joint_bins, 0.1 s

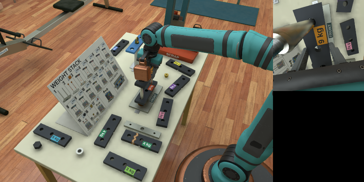R joints -32 -7 111 1 71 -103, 515 285 170, 6 6 -100, -71 -70 -9, 54. Base. Camera -282 630 914, 67 -24 -71, -34 -94 0

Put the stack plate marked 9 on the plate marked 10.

129 125 131 130 120 127 111 128 128 128
